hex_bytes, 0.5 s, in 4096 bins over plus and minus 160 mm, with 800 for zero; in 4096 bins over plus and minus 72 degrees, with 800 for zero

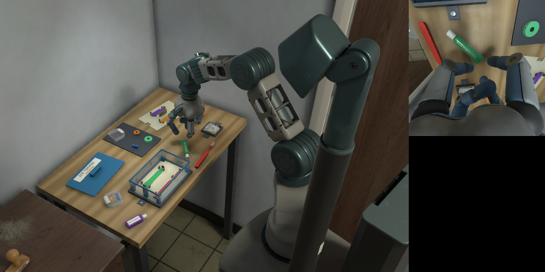R -54 989 1190, -4 100 6, -17 -7 98, 25, tips 0 -22 158, 43 0 158, 0 22 157, 24 0 99. Base. Camera 1827, 0 65 76, 100 0 0

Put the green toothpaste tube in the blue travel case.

7F75C37E886D7D37F6D75800800800800800800800800800800800800800800800
